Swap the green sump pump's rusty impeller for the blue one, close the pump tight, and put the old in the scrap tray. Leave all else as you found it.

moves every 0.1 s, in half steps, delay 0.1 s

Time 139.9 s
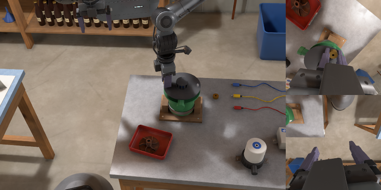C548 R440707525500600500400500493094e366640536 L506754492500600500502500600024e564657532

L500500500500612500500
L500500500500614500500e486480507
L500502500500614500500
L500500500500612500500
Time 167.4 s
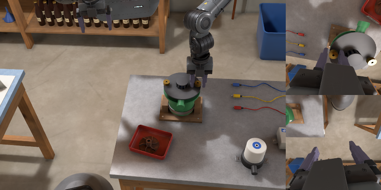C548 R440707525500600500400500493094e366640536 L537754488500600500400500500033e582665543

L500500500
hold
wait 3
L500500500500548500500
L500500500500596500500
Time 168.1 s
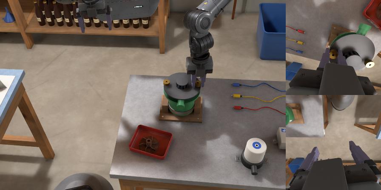C548 R440707525500600500400500493094e366640536 L537754488500600500400500505024e582665543

L500500500500610500500e492482502
L500500500500612500500
L500500500500612500500
L500500500500612500500e490482503
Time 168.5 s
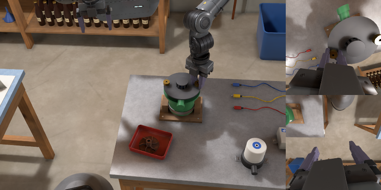C548 R440707525500600500400500493094e366640536 L537754488500600500437500578024e581662543

L500500500500614500500
L500500500500614500500e498498500
L500500500500612500500
L500500500500612500500
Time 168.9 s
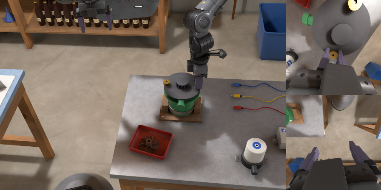C548 R440707525500600500400500493094e366640536 L537754488500600500519500598024e580659544

L500500500500614500500e502504500
L500500500500612500500
L500500500500612500500
L500500500500612500500e502504498
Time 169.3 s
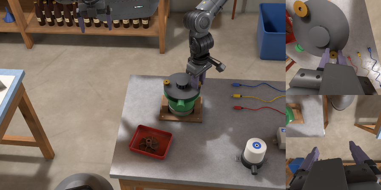C548 R440707525500600500400500493094e366640536 L537754488500600500587500549024e580659544

L500500500500612500500
L500500500500614500500
L500500500500614500500e500502500
L500500500500612500500
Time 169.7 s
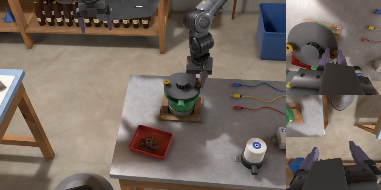C548 R440707525500600500400500493094e366640536 L537754488500600500593500464024e580660544

L500500500500612500500
L500500500500614500500e502502500
L500500500500612500500
L500500500500612500500
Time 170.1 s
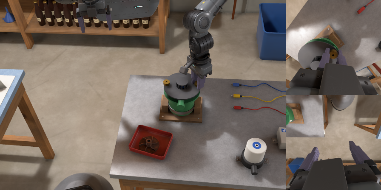C548 R440707525500600500400500493094e366640536 L537754488500600500534500406024e580659544

L500500500500612500500e504504500
L500500500500604500510
L500500500500566500500
hold
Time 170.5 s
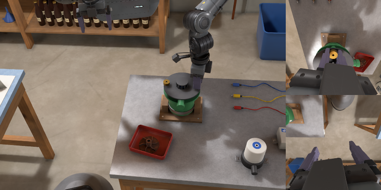C548 R440707525500600500400500493094e366640536 L537754488500600500457500410024e580659544

hold
L500500500500500500500
hold
L500500500500492500500
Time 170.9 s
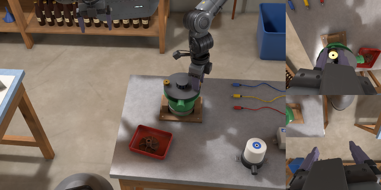C548 R440707525500600500400500493094e366640536 L537754488500600500453500412034e580659544

L500500500500452500500
L502500500500408500500
L502500500500390500500
L500500500500388500500e506512498
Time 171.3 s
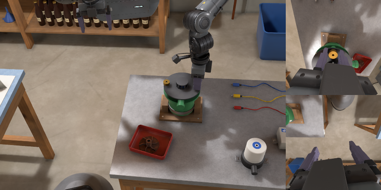C548 R440707525500600500400500493094e366640536 L537754488500600500499500400034e581662543

L500500500500388500500
L500500500500388500500
L500500500500388500500
L498500500500388500500e504510498
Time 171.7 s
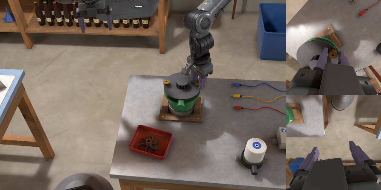C548 R440707525500600500400500493094e366640536 L537754488500600500575500434034e583666543

L500500500500386500500e496490502
L500500500500388500500
L500500502500388500500e502504500
L500500500500386500500e498496500
